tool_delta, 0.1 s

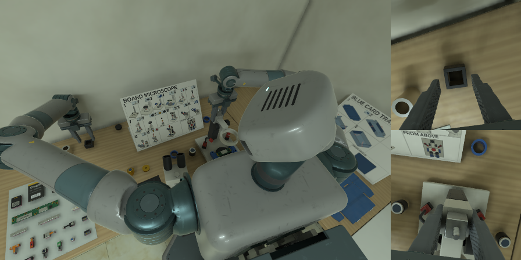R 167 715 682, -3 100 5, 89 0 45, 40. L -513 851 605, 0 100 0, 95 0 32, 53. Base. Camera 909, 6 77 64, 100 -8 0

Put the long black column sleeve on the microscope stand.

R499500503500499500490 L500500500 B500500500
